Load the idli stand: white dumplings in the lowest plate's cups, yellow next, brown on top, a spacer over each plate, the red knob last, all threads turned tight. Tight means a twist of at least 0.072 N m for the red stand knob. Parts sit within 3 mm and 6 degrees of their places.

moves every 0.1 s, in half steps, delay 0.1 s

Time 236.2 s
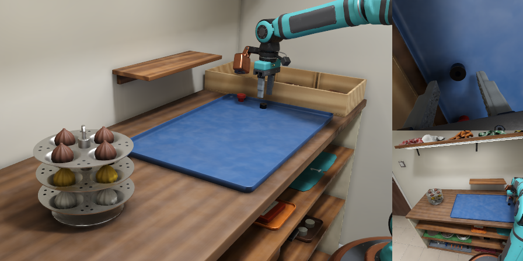C521 R568609637500600499435499424051

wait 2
R499496498
hold
R499498498
hold
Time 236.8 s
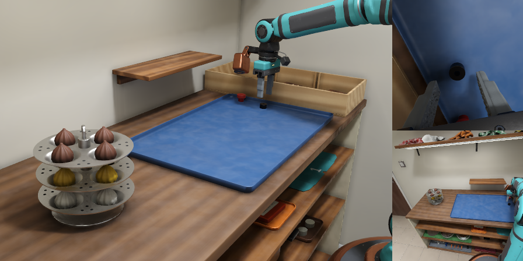C521 R567609637500600499435500424051

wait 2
R501520498502500501494
R502542501
R502556501500498500494
R502552501
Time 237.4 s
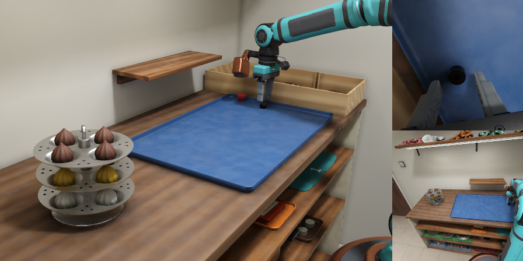C521 R567614637500600500435500424038

R501532498500500500494
R501514498
R501500498500500500494
hold
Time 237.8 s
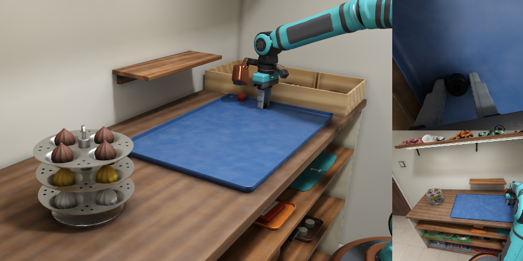C521 R567620637500600500435500424026

R500498500500500500494
hold
hold
R501462496500500500490
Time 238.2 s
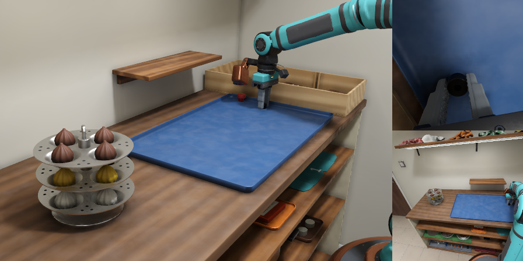C521 R567620637500600500436500424025

R497426491500502500490
R484400470502504501490
R466404448500508500500
R449422422500510500500
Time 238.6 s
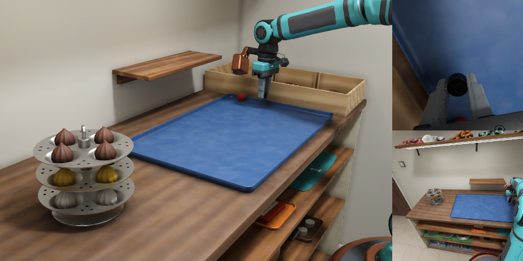C521 R566607634500600500434500425025

R439444406500510500500
R433462396500510500500
R430470393500510500500
R428476392498512501500
